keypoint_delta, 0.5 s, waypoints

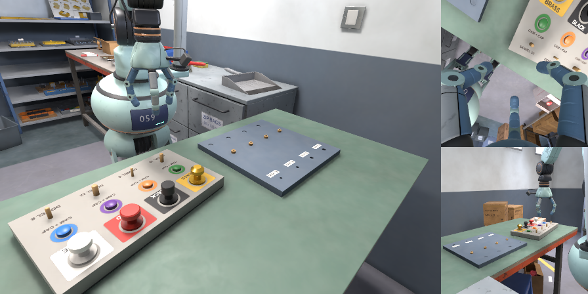R -165 212 617, 0 100 -1, -66 -1 -75, 80, tips 0 -48 147, 42 24 146, -42 24 147. Base. Camera 383, 2 47 88, 100 -4 0

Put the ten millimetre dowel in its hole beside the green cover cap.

done
